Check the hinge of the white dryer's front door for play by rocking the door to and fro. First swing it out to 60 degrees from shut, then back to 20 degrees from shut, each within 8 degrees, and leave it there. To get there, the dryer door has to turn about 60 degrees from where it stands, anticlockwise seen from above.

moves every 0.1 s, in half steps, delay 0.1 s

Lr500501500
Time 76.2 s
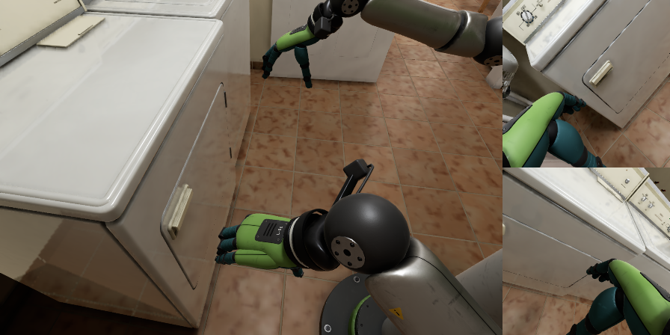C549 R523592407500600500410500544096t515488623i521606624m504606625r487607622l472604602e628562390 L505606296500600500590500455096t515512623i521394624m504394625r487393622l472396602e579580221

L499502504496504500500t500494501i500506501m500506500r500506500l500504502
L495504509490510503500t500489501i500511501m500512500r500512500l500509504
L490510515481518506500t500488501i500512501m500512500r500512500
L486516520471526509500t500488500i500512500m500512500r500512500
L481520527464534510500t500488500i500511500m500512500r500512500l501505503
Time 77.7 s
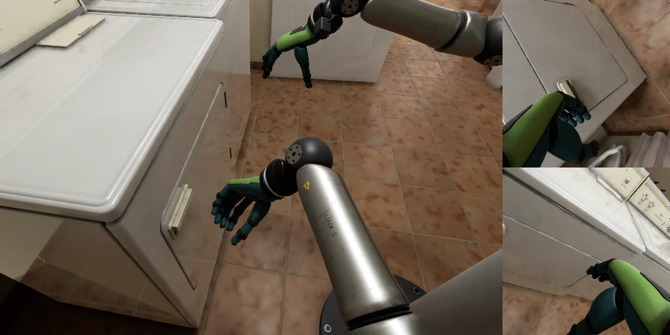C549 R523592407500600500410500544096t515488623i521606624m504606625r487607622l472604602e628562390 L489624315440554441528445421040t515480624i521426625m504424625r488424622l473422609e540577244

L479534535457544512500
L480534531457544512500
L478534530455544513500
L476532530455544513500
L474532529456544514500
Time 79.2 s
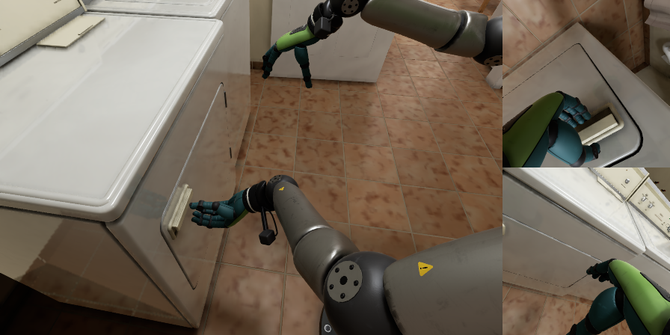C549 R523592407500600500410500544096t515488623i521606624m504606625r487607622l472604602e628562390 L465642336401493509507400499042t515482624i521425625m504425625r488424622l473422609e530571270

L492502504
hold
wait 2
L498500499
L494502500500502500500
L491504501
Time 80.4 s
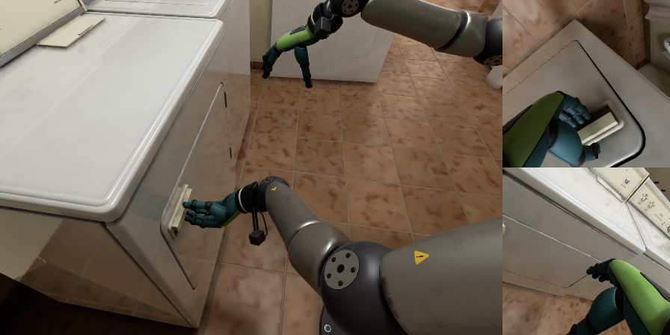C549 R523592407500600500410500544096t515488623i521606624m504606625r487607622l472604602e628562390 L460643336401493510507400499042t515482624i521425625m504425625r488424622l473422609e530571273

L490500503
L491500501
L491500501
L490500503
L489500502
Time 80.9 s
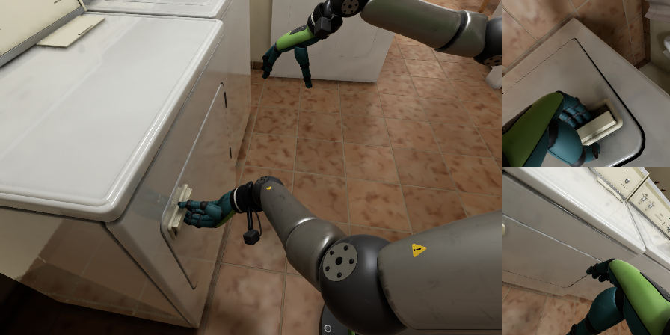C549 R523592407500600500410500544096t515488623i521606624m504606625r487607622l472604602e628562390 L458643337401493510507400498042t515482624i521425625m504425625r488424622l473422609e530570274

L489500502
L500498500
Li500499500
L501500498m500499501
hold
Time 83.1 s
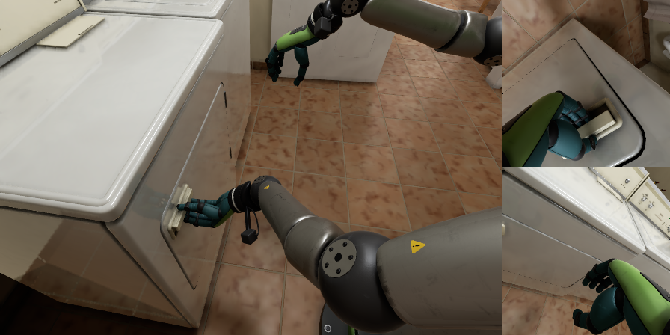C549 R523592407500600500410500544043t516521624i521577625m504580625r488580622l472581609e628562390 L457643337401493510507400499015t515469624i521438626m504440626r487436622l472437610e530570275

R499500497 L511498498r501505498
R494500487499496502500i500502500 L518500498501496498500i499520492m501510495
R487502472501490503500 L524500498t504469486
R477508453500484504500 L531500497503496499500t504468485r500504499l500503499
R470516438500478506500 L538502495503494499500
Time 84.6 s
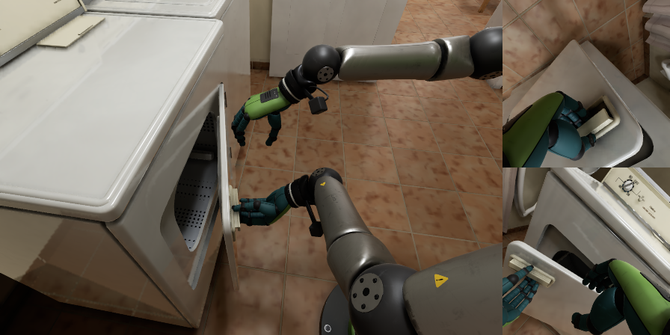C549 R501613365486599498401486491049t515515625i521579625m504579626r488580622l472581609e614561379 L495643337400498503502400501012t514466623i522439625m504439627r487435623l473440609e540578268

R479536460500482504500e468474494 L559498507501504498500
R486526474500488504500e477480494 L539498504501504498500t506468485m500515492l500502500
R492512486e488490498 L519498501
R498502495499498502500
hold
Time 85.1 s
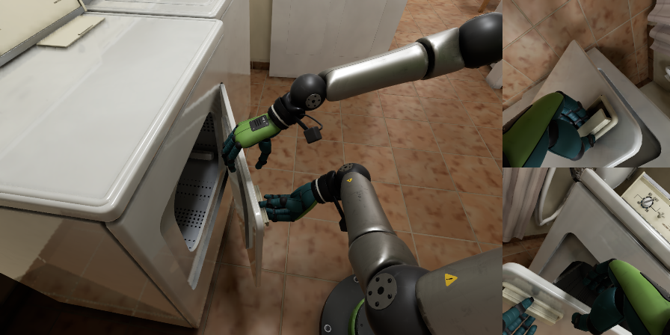C549 R496620357483598496404483480049t515515625i521579625m504579626r488580622l472581609e608557378 L507643339400500503500400500013t513466623i521440625m503438628r487435623l473443609e544580269

Lt507468485i499517494m502516491l500501500
R502500501 L500500500500500500500
hold
hold
Ll500501500
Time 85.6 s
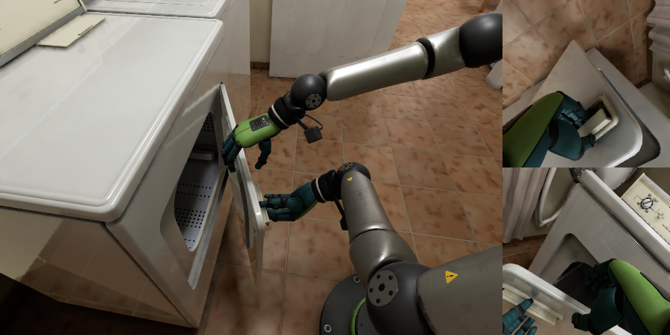C549 R496620358483598496404482479049t515515625i521579625m504579626r488580622l472581609e609557378 L507643339400500502500400501013t514467623i521440625m505438627r487435623l473444609e544580270

L500500500500500500500
hold
hold
hold
L500500500500500500500
Lt507468485i499516495m500516491
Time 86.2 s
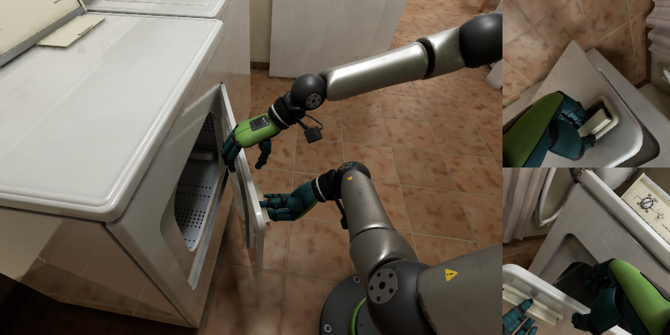C549 R496620358483598496404482479049t515515625i521579625m504579626r488580622l472581609e609557378 L507643339400499501501400501013t514467623i521440625m505439627r487435623l473445609e545580271

hold
hold
hold
R501514498t500506500i500495500m500494500r500495500l500494500e494494498 L498498495501506498500t504481493i500509497m499509495r500504498
R501528498e489490496 L498498493501510498500t500498500i500501500m500501500r500501500
R500536500i500495500m500494499r500495500l500494500e486492491 Lt500501500i500499500m500499500r500499500l500499500
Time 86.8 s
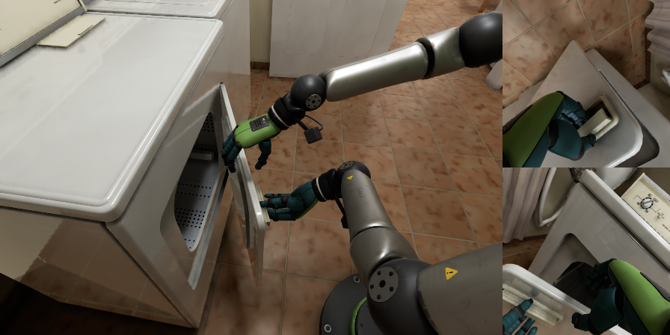C549 R496622357483598496404482479047t515516625i521578625m504578626r488579622l472580609e608556378 L507643339400500501500400501013t514467623i521439625m505438627r487435623l473445609e545580270

R500542500t500505500i500495500m500494500r500495500l500494500e485494484 L500500496t500502500i500499500m501499499r500499500l500498500
R500540500t500505500i500495500m500494500r500495500l500494500e485498477 L497502497i500499500m501499499r500498500l500497500
R500532500t500505500i500495500m500495500r500495500l500494500 L497504497t501502500i500498500m501499499r500498500l500497500
R500522500t500506500i500495500m500494500r500495500l500495500 Lt501508500i500492500m500492498r500494499l500490500
R500512500t500506500i500495500m500494500r500495500l500495500 L502504501t501514500i500484500m499488498r500491499l499486501
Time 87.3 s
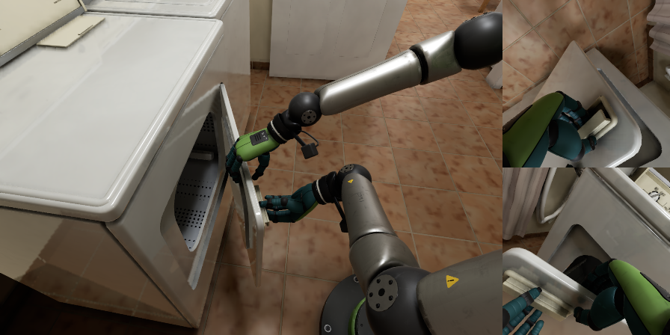C549 R496632357483598496404482479029t515525625i521569625m504568626r488570622l472569609e605555373 L507643339400500504500400501020t514470624i521437625m506435627r487432623l473442609e544580269

R500506500t500506500i500495500m500494500r500495500l500495500 L519502501t501517500i500480500m499486499r500486499l499480500
Rt500506500i500495500m500494500r500495500l501495500 L539498498t500516500i500483500m499486500r500485500l499481500
Rt500501500i500495500m500494500r500495500l501495500 L563494485t500510500i500492500m499491500r500491500l500487500
Rt500500499i500495500m500499499r500495500l501500500 L577488471i500498500
Ri500495500r500494500 L575482453t500501500l500497499
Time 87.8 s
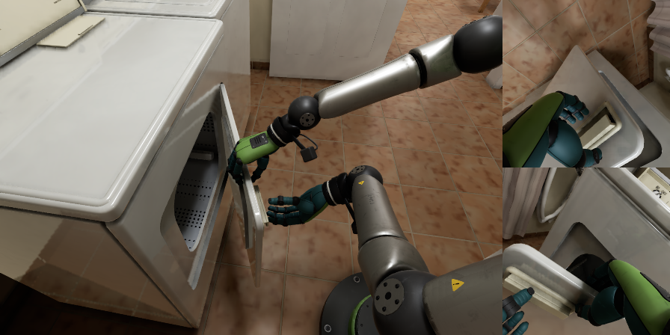C549 R496633357483598496404482479016t515530625i521562626m504560626r488562622l472563609e604556372 L515643337400500505500400501061t515491624i521414625m504416626r487415622l472415610e547582267

R502502501i500494500r500494500 L568478438
R512502502500498500500t501507498i500498499m500498499r500498499 L553476426
R526502505500494500500t502514497i500496498m500496499r500497499 L539472418502498501500l500499500
R543502510500488500500t502521495i500493497m500495499r500496498 L525470411
R559500513500484500500t502520494i499491496m500495498r501496498l500499500 L513470407
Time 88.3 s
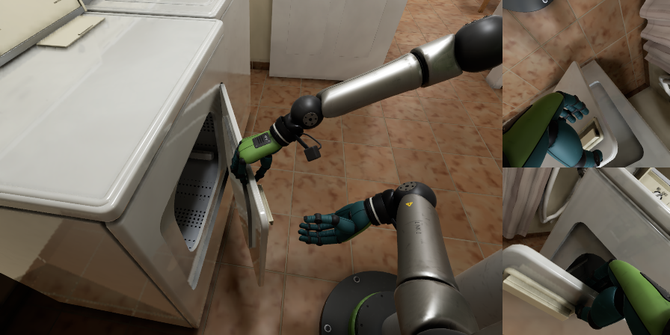C549 R499633358483598496404482477015t515529624i521559626m504559625r487559622l473564609e607557375 L532637320400501505499400500063t515492624i521414625m504415626r487414622l472412609e549582251

R571500520498482499500r501495498 L499472412
R580500526498478499500t502518494m500494497 L489474415
R585500530500476500500 L485480432e473466447
R587500535500476500500i500491497 L483486453499500502500
R584498538498476499500 L489494477
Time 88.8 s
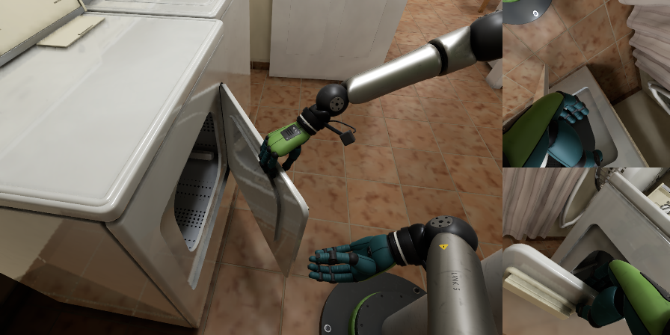C549 R518634364484598494410483459013t514531624i520559625m503559625r487560622l473563609e625560391 L532629297400501505499400500063t515492624i521414625m504415626r487414622l472412609e543574232

R581498541498476499500
R579498544498476499500
R578498548498476499500
R575498551498476499500
R572498554498476499500 L500498500
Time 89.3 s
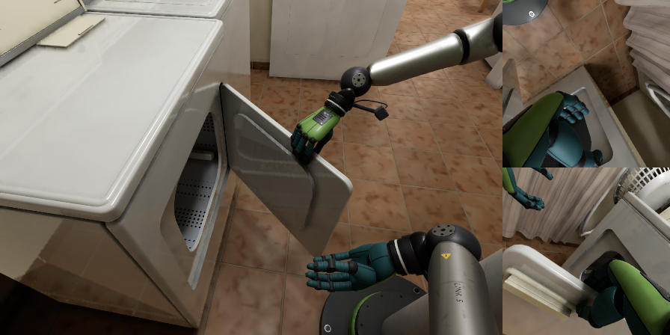C549 R541634377486598490422483440013t513530624i521558625m503559625r487560622l473563609e643560400 L531628294400500505500400500063t515492624i521414625m504415626r487414622l472412609e542572229

R564498552498478499500
R555498546501480498500
R541498534501484498500t505519494m501494498l500499500
R528500523498490499500e507490509
R515500510
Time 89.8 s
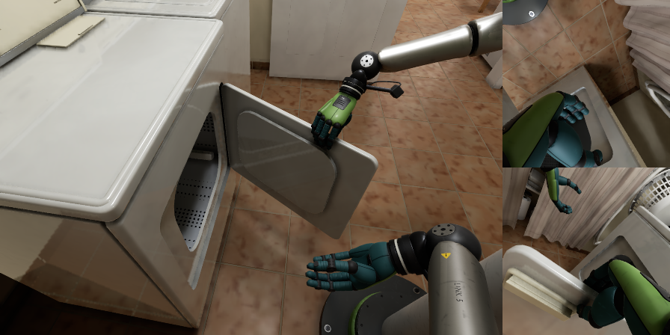C549 R556633391488599488436483426013t512530624i521558625m503559625r487559622l473563609e652559404 L531628294400500505500400500063t515492624i521414625m504415626r487414622l472412609e542572229

Rt507519494l500499500
R501500496501500498500
hold
R500500496
R492500486499504497500
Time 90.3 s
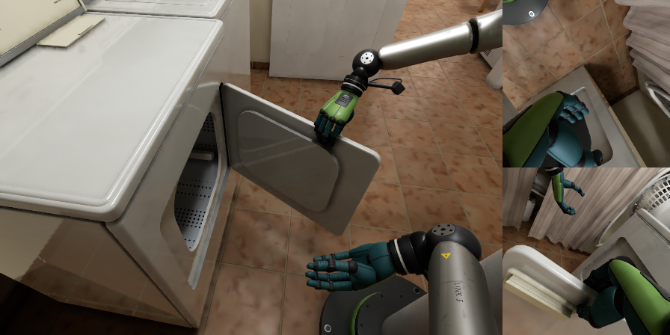C549 R558633392488598487437482424013t513530624i521558625m504559625r487559622l473562609e652558405 L531628294400500505500400500063t515492624i521414625m504415626r487414622l472412609e542572229

R480500473499508497500
R464500459500514500500
R449500447500520500500
R437500440498524499500t508519494l499499500
R426500436498526499500
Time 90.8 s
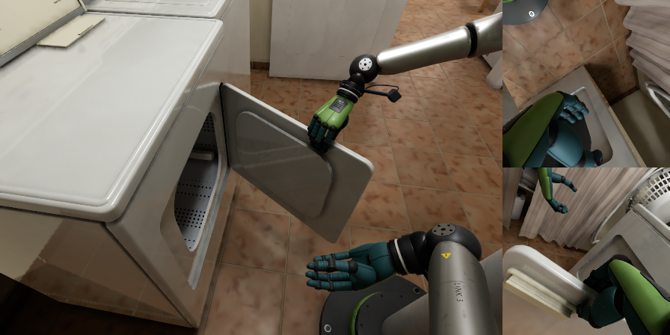C549 R551633385488598488431483430013t513530624i521558625m504559625r487559622l473562609e649559403 L531628294400500505500400500063t515492624i521414625m504415626r487414622l472412609e542572229

R420500438500528500500e446500480
R415500441500530500500
R413500446500528500500l501498500
R408500449500528500500
R406500454500530500500
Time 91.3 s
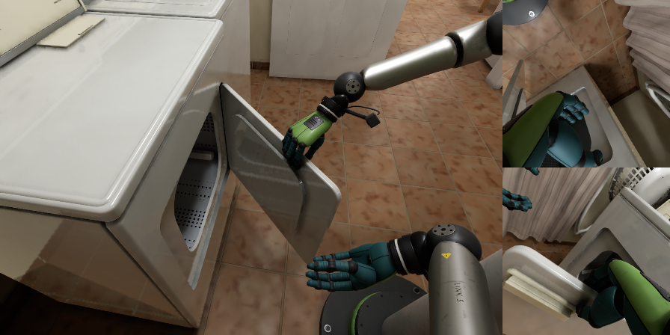C549 R530633370486599491416483448013t514530625i521558625m504559625r488559622l472561610e634560396 L531628294400500505500400500063t515492624i521414625m504415626r487414622l472412609e542572229

R406500461500530500500
R406500467501528503500
R408502472501526503500
R416502479500524500500
R426502485500522500500
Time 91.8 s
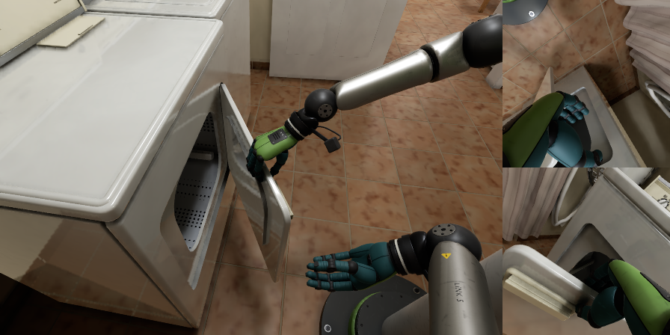C549 R505633359484599495406483470013t515530625i521558625m504559625r488559622l473561610e613559380 L531628294400500505500400500063t515492624i521414625m504415626r487414622l472412609e542572229

R445500492501518503500
R463500497501512503500
R481502499
hold
hold
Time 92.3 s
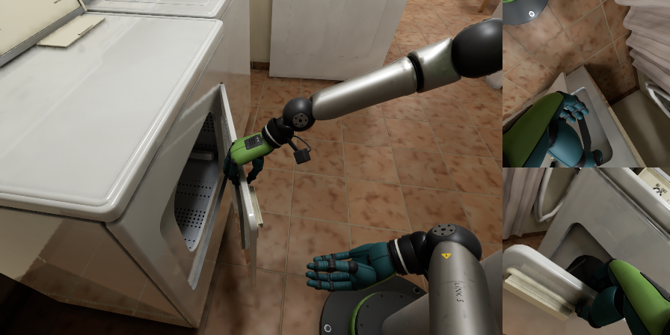C549 R493633356483599496403483481013t515530625i521558625m504559625r488559622l473561610e601555366 L531628294400500505500400500063t515492624i521414625m504415626r487414622l472412609e542572229

hold
R499498502t502510498i500496499m500497499r500498499
R499496502t499500500i500500501m500499500r500499500l499500500
R499494502t500499500i500501500m500501500r500501500l500501500
R497490501500502500500t500499500i500502500m500502500r500502500l500502500
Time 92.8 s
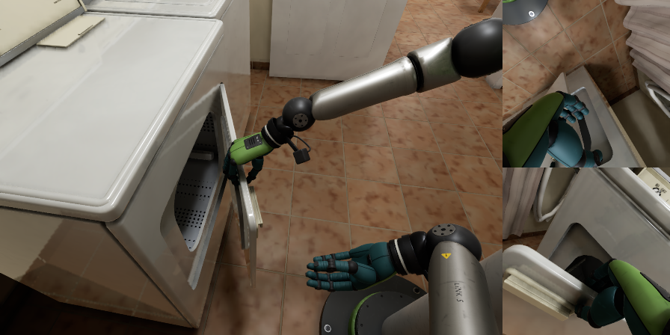C549 R493633357483598497403483482016t515528625i521559626m504559626r487560622l473562610e601555367 L531628294400500505500400500063t515492624i521414625m504415626r487414622l472412609e542572229

R497474501t500499499i500502499m500503499r500503500l500503500e504490529
R501454498t500498500i500503500m500503500r500503500l500503500
R507430498t500493499i500510500m500510500r500509499l501509500
R516410497t500489500i500515500m500514500r501509499l501511500
R531404497t500487500i500516500m500515500r500513500l500513500e539478579
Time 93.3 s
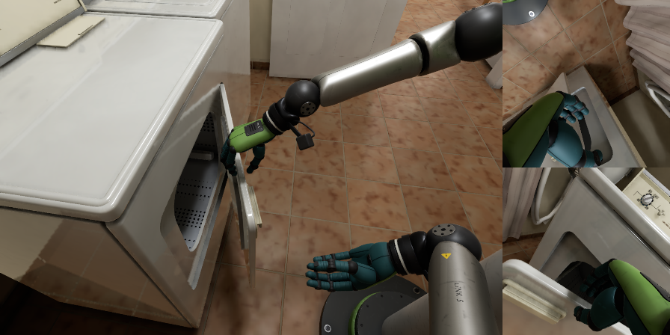C549 R494618357483598497403483482034t515521624i521569625m504570625r488569621l474571610e606551380 L531628294400500505500400500063t515492624i521414625m504415626r487414622l472412609e542572229

R550414493t500492500m500511500r500512500l499512499e546480577
R569430492e556482574
R581444489m500502500e561488565
R576462490e557498549
R559478490e542502531
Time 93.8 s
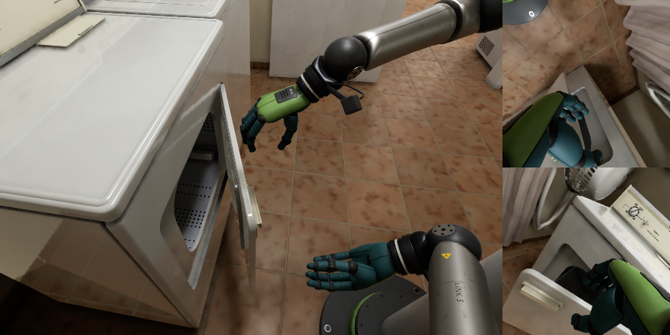C549 R510600355482598498403482483052t515513624i521579625m504580625r488580622l473583609e618548396 L531628294400500505500400500063t515492624i521414625m504415626r487414622l472412609e542572229

R533492493
hold
hold
hold
hold
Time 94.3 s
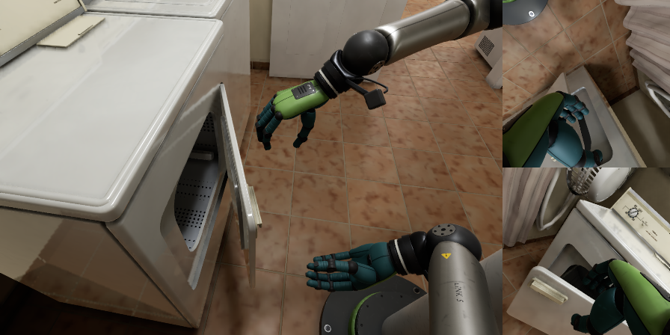C549 R516598354483598497403483482052t515513624i521579625m504580625r488580622l473583609e623548400 L531628294400500505500400500063t515492624i521414625m504415626r487414622l472412609e542572229

hold
hold
hold
hold
hold
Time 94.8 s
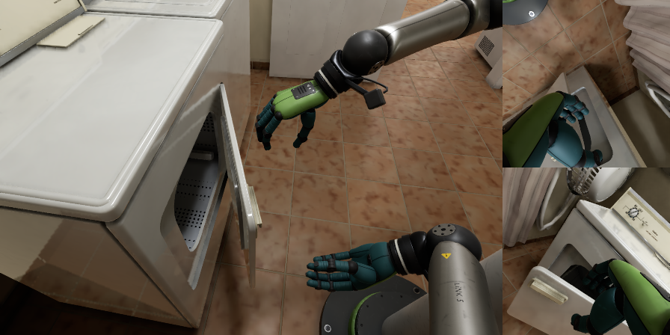C549 R516598354483598497403483482052t515513624i521579625m504580625r488580622l473583609e623548400 L531628294400500505500400500063t515492624i521414625m504415626r487414622l472412609e542572229

hold
hold
hold
hold
hold
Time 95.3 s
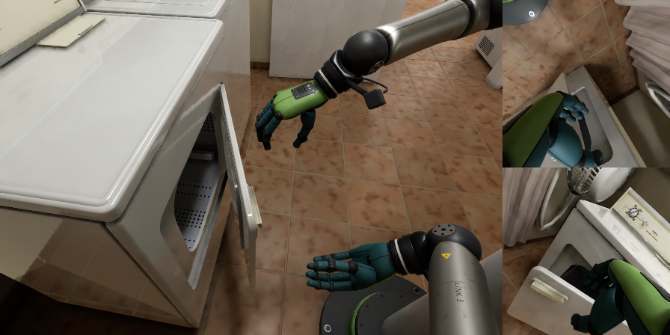C549 R516598354483598497403483482052t515513624i521579625m504580625r488580622l473583609e623548400 L531628294400500505500400500063t515492624i521414625m504415626r487414622l472412609e542572229

done
